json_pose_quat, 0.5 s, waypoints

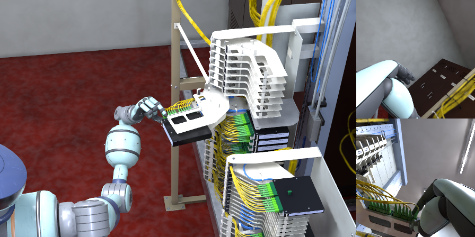R 457 -483 1057, -82 -57 1, -3 6 100, 1, tips 13 37 123, 16 62 125, 6 44 66, -10 42 59. L 513 113 1167, 21 -98 5, -96 -22 -20, 96, tips 15 12 123, 21 -106 124, 4 -106 125, -13 -107 122. Camera -992 -296 2306, 75 -12 -65, -15 -99 1
{"right": {"position": [0.457, -0.483, 1.057], "rotation": [0.641, 0.610, -0.347, -0.310], "gripper": 0.001, "thumb": [0.013, 0.037, 0.123], "index": [0.016, 0.062, 0.125], "middle": [0.006, 0.044, 0.066], "ring": [-0.010, 0.042, 0.059]}, "left": {"position": [0.513, 0.113, 1.167], "rotation": [0.396, 0.492, -0.485, 0.606], "gripper": 0.096, "thumb": [0.015, 0.012, 0.123], "index": [0.021, -0.106, 0.124], "middle": [0.004, -0.106, 0.125], "ring": [-0.013, -0.107, 0.122]}}

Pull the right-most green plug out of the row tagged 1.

{"right": {"position": [0.445, -0.488, 1.056], "rotation": [0.658, 0.612, -0.319, -0.301], "gripper": 0.000, "thumb": [0.013, 0.038, 0.123], "index": [0.016, 0.061, 0.124], "ring": [-0.010, 0.042, 0.060]}}
